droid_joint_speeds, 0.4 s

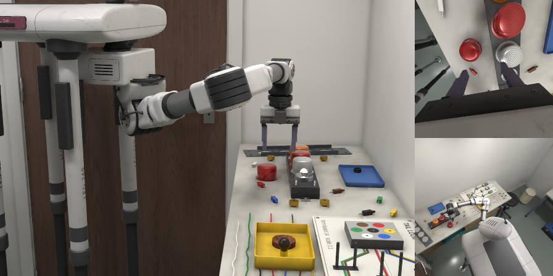R joints 35 107 -81 122 -71 89 -16, 587 187 967, 0 -1 -100, 97 24 0, 72. Torso joints 595. Base. Camera 906 -1405 1389, -31 92 -24, 95 32 0

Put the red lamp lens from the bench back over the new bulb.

[-0.15, -0.05, -0.19, 0.21, -0.16, -0.18, 0.31, 0.34, 0.000, 0.000, 0.000, 0.000]
